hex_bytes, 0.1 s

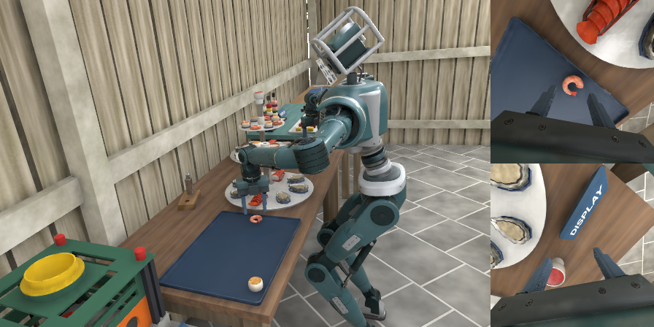R 301 577 1850, -1 100 -1, 92 2 39, 78. L -27 610 1165, 0 100 1, 100 0 7, 60. Base. Camera 1446, -4 35 94, 99 10 0

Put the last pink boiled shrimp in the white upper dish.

8008008008008008004A78057FF841800800800754800800800
